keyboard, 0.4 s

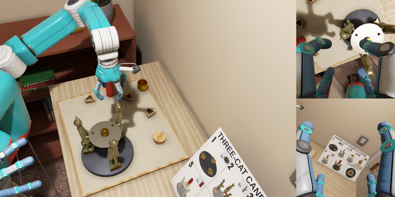R -215 541 287, 86 7 50, 47 25 -85, 126, tips 0 -73 123, 72 0 123, 0 72 123, -72 0 123. L -107 737 703, 2 100 0, 64 -1 -77, 66, tips 0 39 123, 40 0 123, 0 -40 123, -39 0 123. Base. Camera 1024, 2 74 67, 100 -2 0

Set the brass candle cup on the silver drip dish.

L> d30 f18 w81 q13 x1
